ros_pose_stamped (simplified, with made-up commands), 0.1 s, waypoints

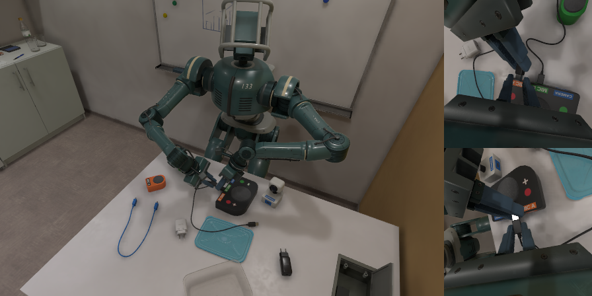R 419 54 92, -41 45 -79, 88 -4 -48, 15. L 416 92 91, 24 -39 -89, -96 5 -28, 20. Base. Camera 1086 403 907, -70 -32 -64, -44 90 3
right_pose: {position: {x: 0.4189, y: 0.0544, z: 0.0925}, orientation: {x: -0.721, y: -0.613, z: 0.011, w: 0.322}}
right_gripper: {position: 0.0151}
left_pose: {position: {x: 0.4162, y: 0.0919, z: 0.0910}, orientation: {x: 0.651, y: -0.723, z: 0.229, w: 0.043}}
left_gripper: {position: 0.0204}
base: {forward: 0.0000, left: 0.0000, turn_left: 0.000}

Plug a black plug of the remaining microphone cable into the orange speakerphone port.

right_pose: {position: {x: 0.4186, y: 0.0541, z: 0.0929}, orientation: {x: -0.721, y: -0.615, z: 0.008, w: 0.319}}
right_gripper: {position: 0.0001}
left_pose: {position: {x: 0.4164, y: 0.1142, z: 0.0910}, orientation: {x: 0.651, y: -0.723, z: 0.229, w: 0.042}}
